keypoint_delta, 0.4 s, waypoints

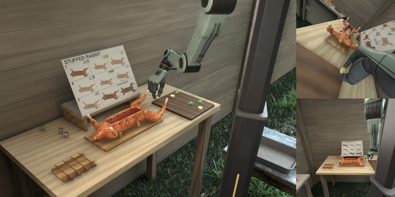R 87 779 1648, -2 100 -2, -69 -3 -72, 10, tips 19 36 149, 21 77 151, 8 52 81, -14 50 71. Base. Camera 839, 2 44 90, 100 -4 0

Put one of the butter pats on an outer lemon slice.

R477435357491499486495499512t501507498i500495498m500500499r500501500 B500500500
